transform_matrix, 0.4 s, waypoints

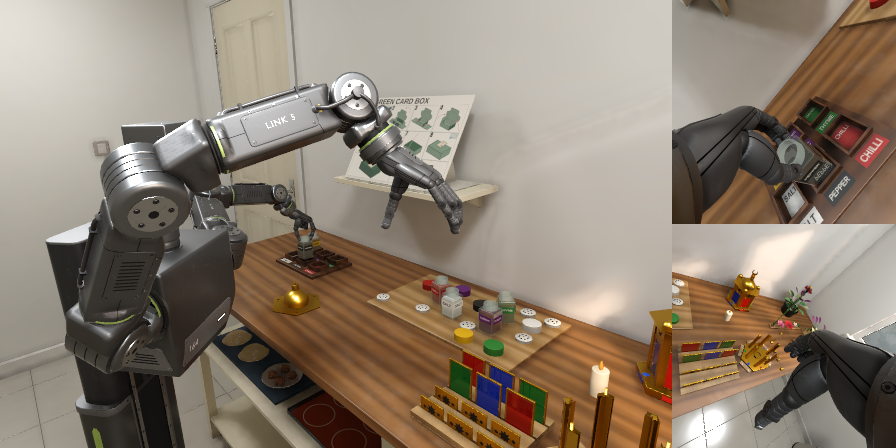R 567 -107 1299, 0 0 -100, 100 0 0, 81, tips 13 -10 103, 18 89 104, 3 90 105, -11 90 102, -24 88 86. L 104 757 976, 0 0 -100, -79 -62 0, 30, tips 13 -16 104, 20 -58 106, 6 -58 105, -9 -36 47, -18 -35 43. Base. Camera 597 -741 1491, -23 93 -29, 97 22 -5
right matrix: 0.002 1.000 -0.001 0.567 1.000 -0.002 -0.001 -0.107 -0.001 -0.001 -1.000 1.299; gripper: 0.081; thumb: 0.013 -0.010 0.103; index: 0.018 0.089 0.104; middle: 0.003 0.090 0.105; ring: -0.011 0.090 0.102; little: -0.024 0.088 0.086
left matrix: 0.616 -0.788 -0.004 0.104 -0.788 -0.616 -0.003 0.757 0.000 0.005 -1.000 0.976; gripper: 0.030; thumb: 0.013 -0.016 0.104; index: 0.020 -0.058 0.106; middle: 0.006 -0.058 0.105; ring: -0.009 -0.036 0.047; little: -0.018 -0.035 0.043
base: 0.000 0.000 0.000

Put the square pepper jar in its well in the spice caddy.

right matrix: 0.002 1.000 0.000 0.567 1.000 -0.002 -0.001 -0.107 -0.001 0.000 -1.000 1.299
left matrix: 0.638 -0.770 -0.005 0.104 -0.770 -0.638 -0.004 0.759 0.000 0.006 -1.000 0.972; gripper: 0.016; thumb: 0.014 -0.031 0.101; index: 0.020 -0.051 0.104; middle: 0.005 -0.051 0.103; ring: -0.009 -0.036 0.046; little: -0.018 -0.034 0.043
base: 0.000 0.000 -0.001
